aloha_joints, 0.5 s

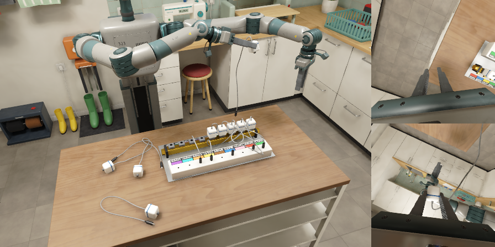R joints 97 -20 -78 84 61 -37 17, 441 509 460, 11 93 -35, -95 0 -30, 39. L joints 111 81 -110 66 -87 92 16, 481 787 209, 0 -1 -100, 53 -85 1, 28. Torso joints 771. Base. Camera 1502 -71 949, -77 18 -62, 27 96 -5
[1.931, 1.420, -1.914, 1.145, -1.523, 1.601, 0.279, 0.22, 1.689, -0.345, -1.358, 1.458, 1.069, -0.652, 0.302, 0.31, 0.771, 0.000, 0.000, 0.000]

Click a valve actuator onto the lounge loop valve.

[1.930, 1.419, -1.914, 1.145, -1.523, 1.601, 0.279, 0.22, 1.688, -0.356, -1.357, 1.421, 1.088, -0.643, 0.287, 0.23, 0.771, 0.000, 0.000, 0.000]
